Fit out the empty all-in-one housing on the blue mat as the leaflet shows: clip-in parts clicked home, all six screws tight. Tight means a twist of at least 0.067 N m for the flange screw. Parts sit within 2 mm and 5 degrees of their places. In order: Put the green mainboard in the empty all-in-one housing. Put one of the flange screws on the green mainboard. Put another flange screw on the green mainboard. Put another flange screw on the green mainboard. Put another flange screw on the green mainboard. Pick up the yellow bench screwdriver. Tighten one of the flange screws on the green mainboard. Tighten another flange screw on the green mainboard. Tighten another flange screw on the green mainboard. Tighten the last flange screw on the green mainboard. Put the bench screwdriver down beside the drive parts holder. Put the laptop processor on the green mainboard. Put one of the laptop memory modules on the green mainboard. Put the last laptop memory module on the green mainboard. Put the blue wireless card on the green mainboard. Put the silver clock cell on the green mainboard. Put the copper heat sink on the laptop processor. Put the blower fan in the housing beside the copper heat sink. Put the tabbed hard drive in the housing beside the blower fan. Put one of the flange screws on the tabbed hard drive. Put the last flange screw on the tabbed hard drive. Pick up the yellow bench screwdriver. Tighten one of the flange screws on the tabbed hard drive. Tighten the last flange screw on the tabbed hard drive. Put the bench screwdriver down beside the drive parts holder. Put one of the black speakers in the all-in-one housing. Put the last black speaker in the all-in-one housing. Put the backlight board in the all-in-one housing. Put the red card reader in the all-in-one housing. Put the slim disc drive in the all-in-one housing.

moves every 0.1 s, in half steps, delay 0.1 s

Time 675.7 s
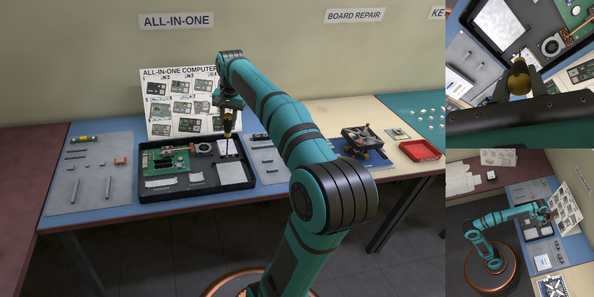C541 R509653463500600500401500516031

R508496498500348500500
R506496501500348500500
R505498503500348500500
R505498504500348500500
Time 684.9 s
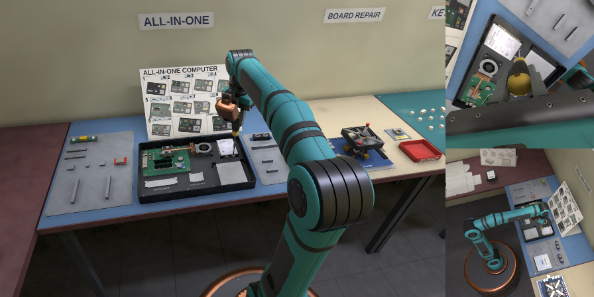C541 R517653466500600500582500442031

R503504492500648500500
R502504491500650500500
R500504491500650500500
R500504492500650500500
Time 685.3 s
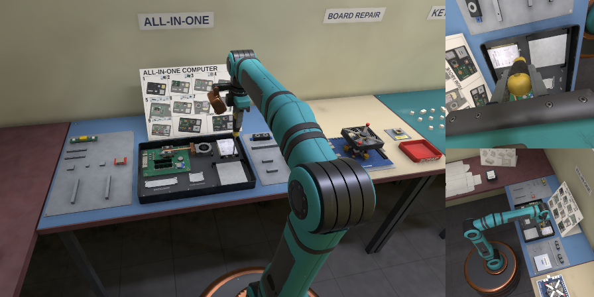C541 R517653465500600500515500401031

R498504492500650500500
R497504492500650500500
R495504493500650500500
R494504494500650500500
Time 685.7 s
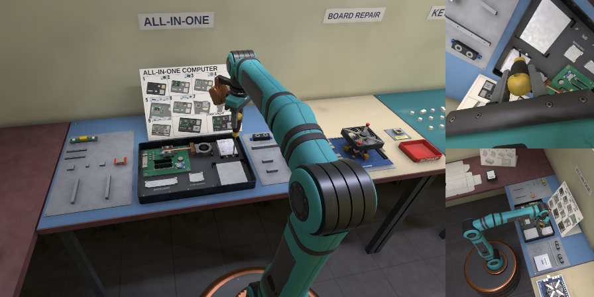C541 R517653464500600500439500421031

R493504496500650500500
R492504497500650500500
R494504499500648500500
R494504501500648500500
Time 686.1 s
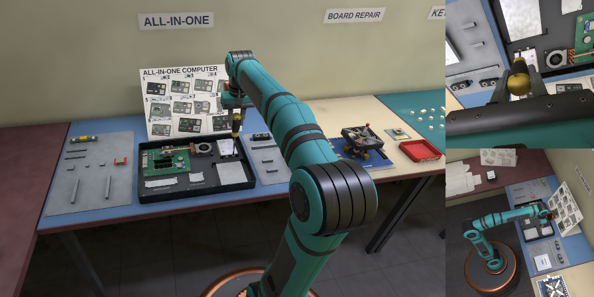C541 R516653464500600500400500490031

R494504502500650500500
R494504501500650500500
R496504502500650500500
R498504504500650500500
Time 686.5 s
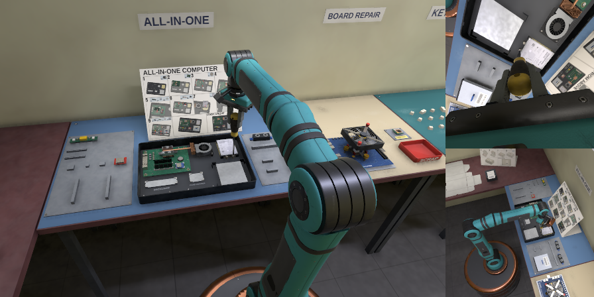C541 R515653464500600500424500565031

R499504504500650500500
R500504504500650500500
R500504504500650500500
R501504504500650500500
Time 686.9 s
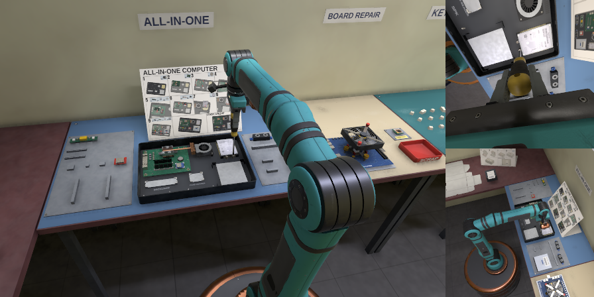C541 R515653465500600500495500600031

R502504504500650500500
R503504503500648500500
R504504503500616500500
R503504500500572500500
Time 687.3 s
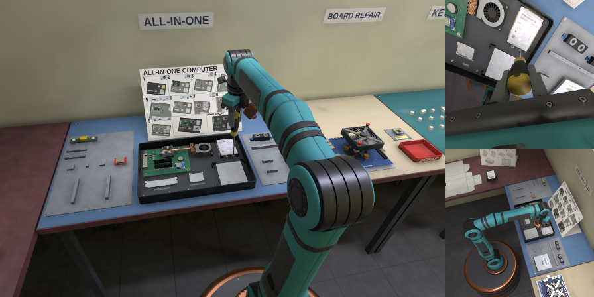C541 R515653466500600500568500573031

R503504500500534500500
hold
hold
hold
